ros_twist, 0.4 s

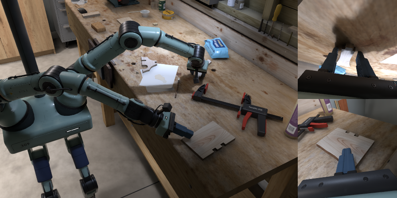R 419 460 37, 54 74 -40, 81 -59 0, 0. L 62 753 19, -42 45 -79, -73 -68 0, 47. Camera 964 23 744, -70 35 -62, 44 90 0

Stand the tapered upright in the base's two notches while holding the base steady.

right_twist: {linear: {x: 0.000, y: 0.000, z: 0.000}, angular: {x: 0.00, y: 0.00, z: 0.00}}
right_gripper: {position: 0.000}
left_twist: {linear: {x: 0.000, y: 0.000, z: 0.000}, angular: {x: 0.00, y: 0.00, z: 0.00}}
left_gripper: {position: 0.007}
